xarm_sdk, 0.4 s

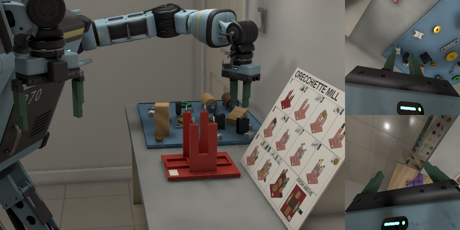R 383 -401 253, -1 0 -100, 47 88 0, 110. L 623 267 130, 0 1 -100, -88 48 1, 33. Base. Camera 907 -1251 543, -30 91 -28, 95 31 -1
right.set_servo_cartesian([383.0, -400.7, 253.3, -179.9, -0.4, 151.7])
right.set_gripper_position(850)
left.set_servo_cartesian([623.3, 267.2, 130.3, 179.5, 0.4, -118.9])
left.set_gripper_position(258)
base.move(0.0, 0.0, 0.0)

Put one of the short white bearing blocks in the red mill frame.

right.set_servo_cartesian([382.9, -400.9, 253.4, -179.8, 0.1, 151.6])
left.set_servo_cartesian([649.4, 297.6, 69.6, 180.0, 0.9, -108.3])
base.move(-0.1, 0.0, 0.0)
